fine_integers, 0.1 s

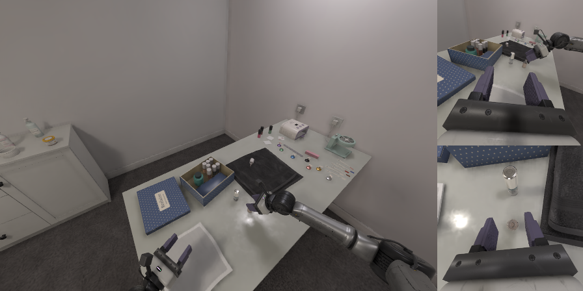R 475 -437 83, 68 20 -71, 28 -96 0, 50. L 473 -66 180, 37 -93 0, -93 -37 0, 56. Base. Camera 230 -51 768, 64 -46 -61, -58 -81 0
47506,-43712,8291,-27757,-3944,-11491,5000,47272,-6602,17981,14813,-10027,14885,5600,0,0,0

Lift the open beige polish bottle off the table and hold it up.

48395,-43490,7186,-27768,-3986,-11598,4700,47292,-6579,18014,14811,-10030,14880,5600,0,1,0
